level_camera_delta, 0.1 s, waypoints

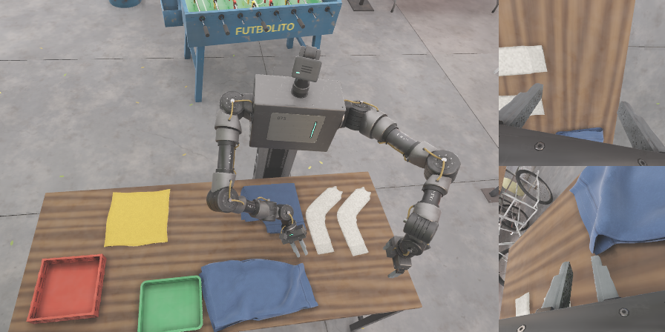R 341 1379 495, 46 58 -67, -83 54 -11, 27. L 640 1194 404, 1 100 -1, -8 -1 -100, 101. Base. Camera 2239, 6 82 57, 100 -8 0

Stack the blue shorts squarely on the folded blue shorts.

R498500497504499506500 L466510487495514498493 B500500500
